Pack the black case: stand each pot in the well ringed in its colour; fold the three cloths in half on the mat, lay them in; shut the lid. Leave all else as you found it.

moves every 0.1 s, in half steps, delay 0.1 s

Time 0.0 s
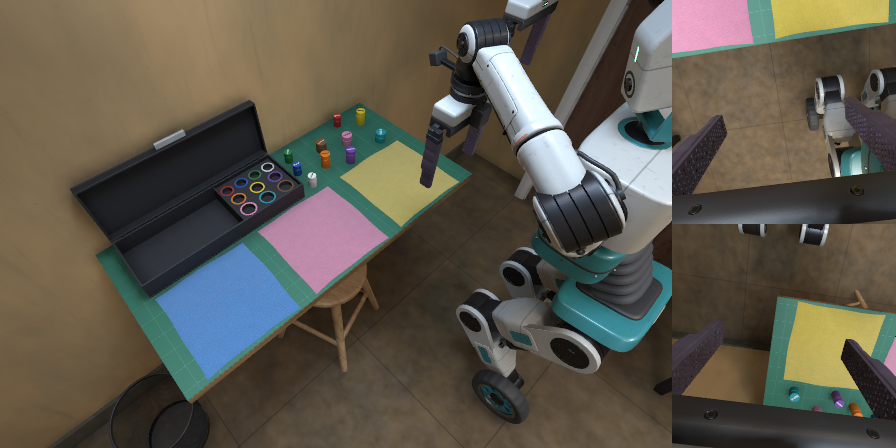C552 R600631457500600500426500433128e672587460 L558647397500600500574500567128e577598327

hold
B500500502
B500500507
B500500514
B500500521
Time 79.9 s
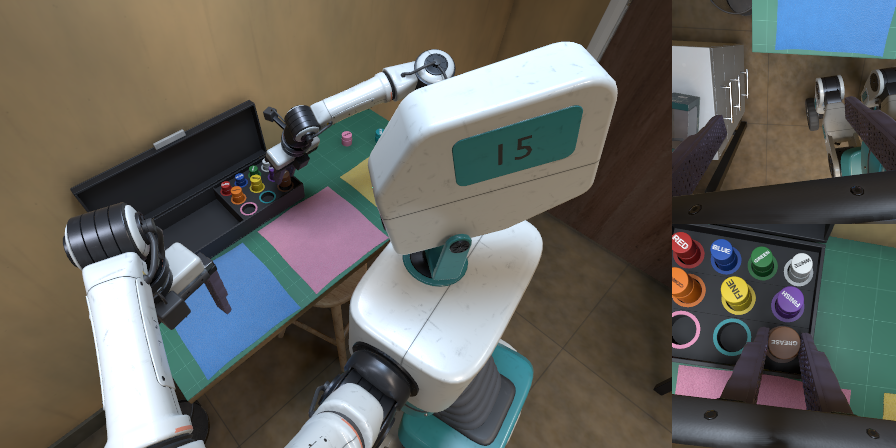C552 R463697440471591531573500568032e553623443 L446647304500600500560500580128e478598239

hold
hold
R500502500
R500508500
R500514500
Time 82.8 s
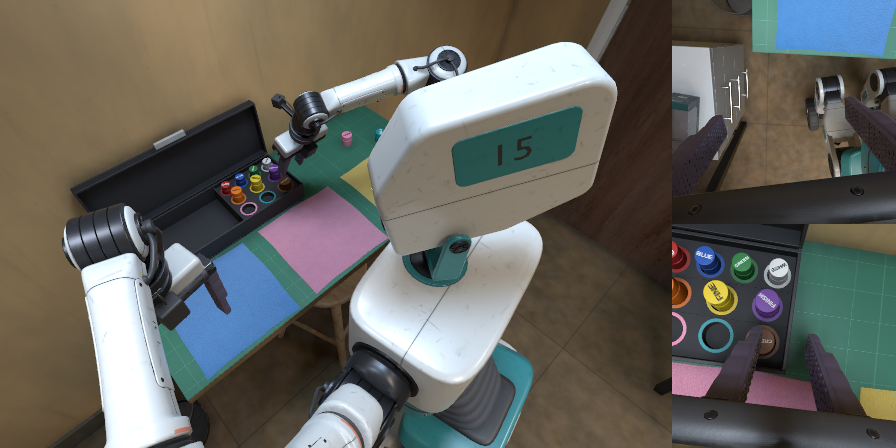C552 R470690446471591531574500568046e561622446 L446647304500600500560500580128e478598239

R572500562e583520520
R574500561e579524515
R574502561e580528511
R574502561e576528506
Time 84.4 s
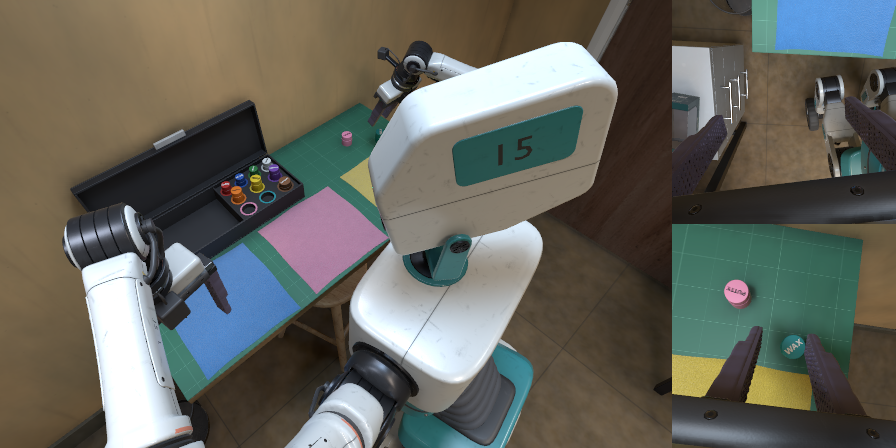C552 R531693498471591531574500568046e618649446 L446647304500600500560500580128e478598239

R502566499
R499552498
R498534501
R500522500
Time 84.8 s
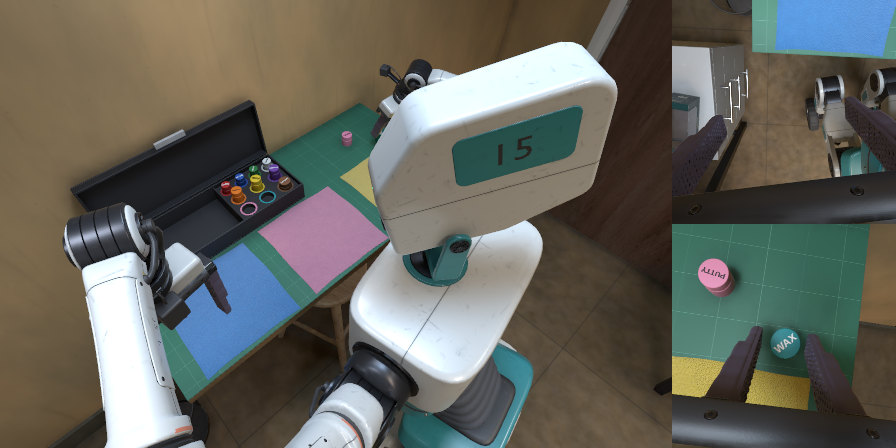C552 R534707500472591531573500568046e620652445 L446647304500600500560500580128e478598239

R500510500
R500504500
hold
R500500500500500500480
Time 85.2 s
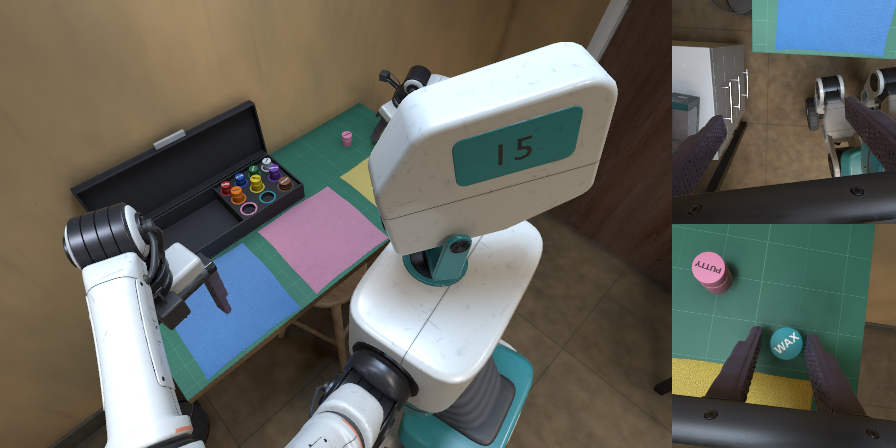C552 R534710500471591531574500568046e620653445 L446647304500600500560500580128e478598239

hold
hold
hold
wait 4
R500486500
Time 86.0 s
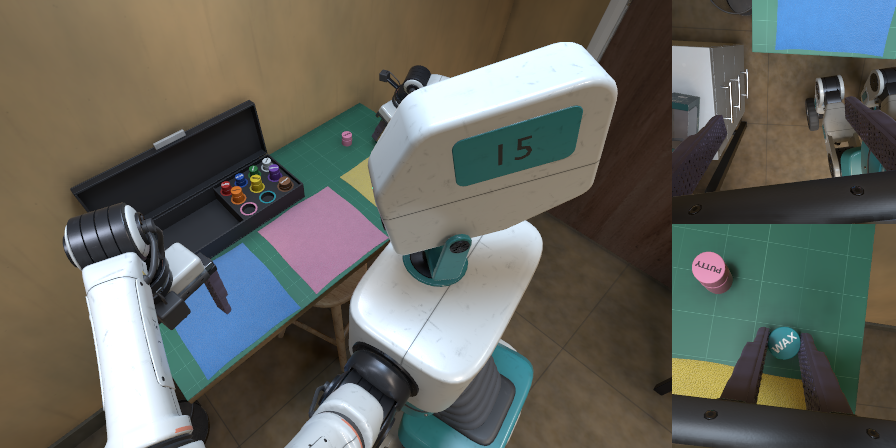C552 R534710500471591531574500568032e620653445 L446647304500600500560500580128e478598239

R500470500
R500454500
R500440500
R497426499
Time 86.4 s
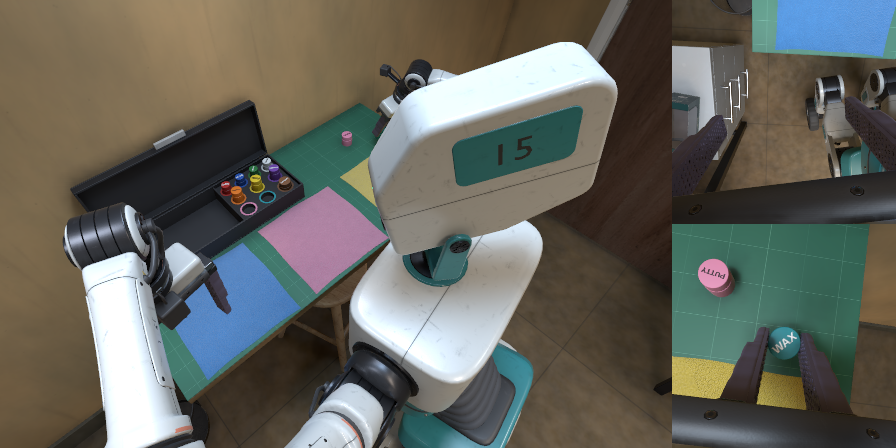C552 R534706500471591531574500568032e620652445 L446647304500600500560500580128e478598239

R491420492
R470436474
R450460458e468468513
R436482448e466464512
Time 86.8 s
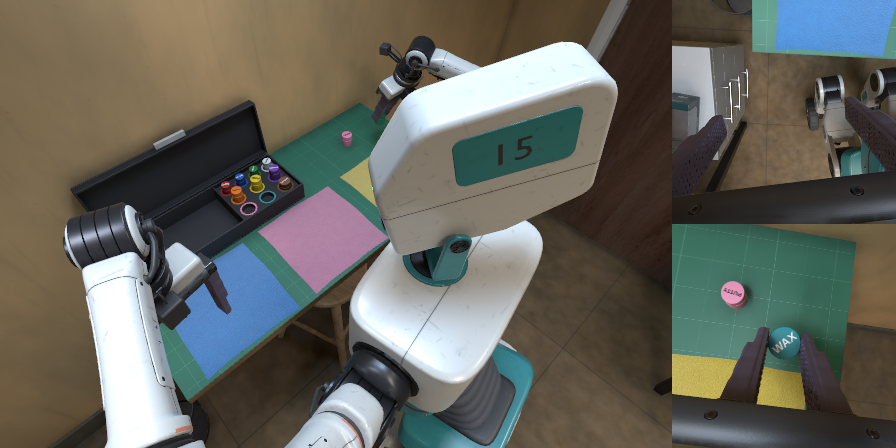C552 R531689498471591531574500568032e616648447 L446647304500600500560500580128e478598239

R431494441
R431500439
R429500440
R429500440
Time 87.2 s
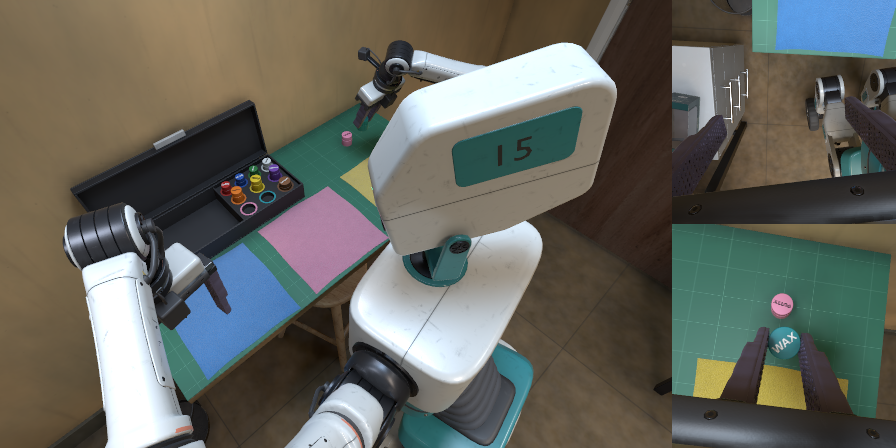C552 R518687487472591531574500568032e608641449 L446647304500600500560500580128e478598239

R429500440e446466508
R431500439e442464505
R431500439e437464502
R429500440
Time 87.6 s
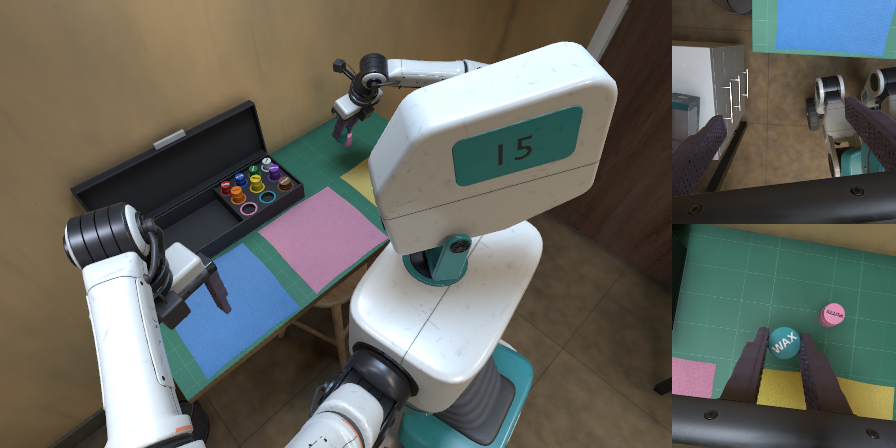C552 R501687472472591531574500568032e595633451 L446647304500600500560500580128e478598239

R429498442
R431500441
R429500442
R429500440e424474482
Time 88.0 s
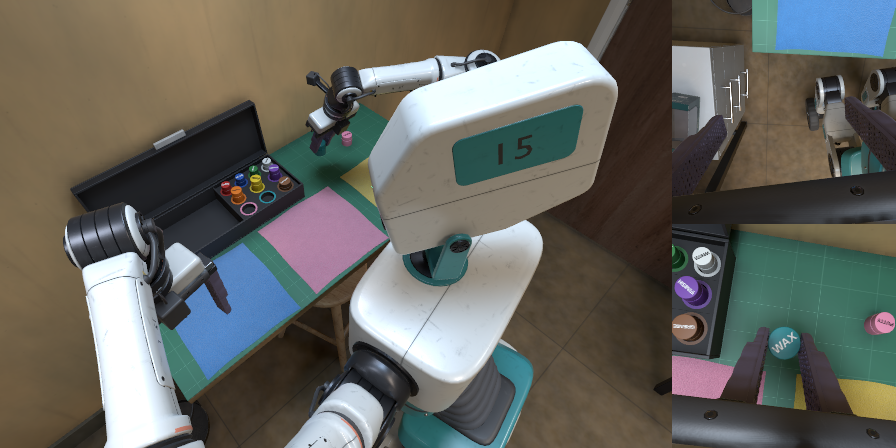C552 R486687459472591531574500568032e579627451 L446647304500600500560500580128e478598239

R429498440
R431498439
R431500441
R431500441
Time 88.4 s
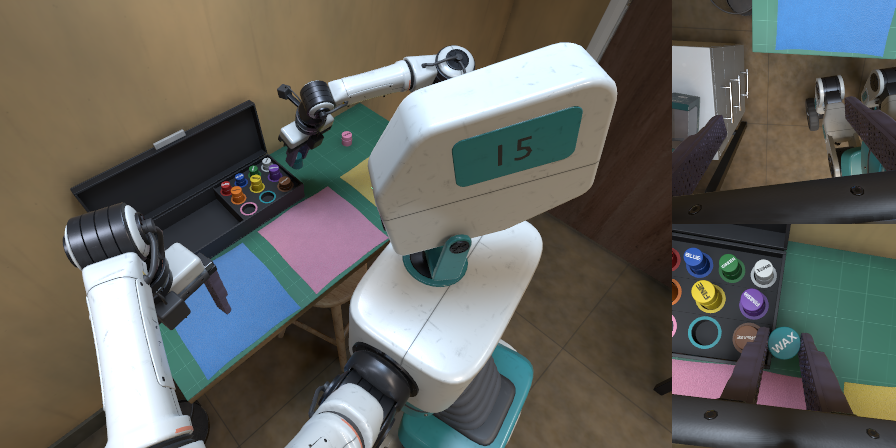C552 R470687446472591531574500568032e561622446 L446647304500600500560500580128e478598239

R431500441
R440512447
R450524458
R468536475
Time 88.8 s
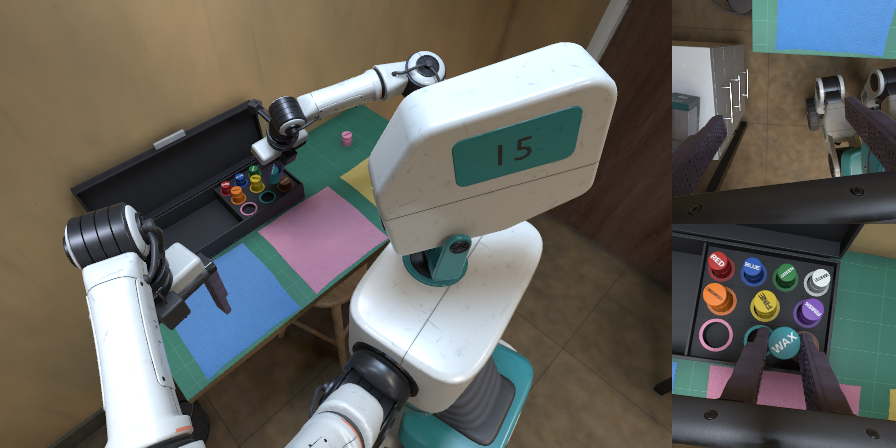C552 R457687434472591531574500568032e545622439 L446647304500600500560500580128e478598239

R488540489e485508494
R497534497
R500520500
hold
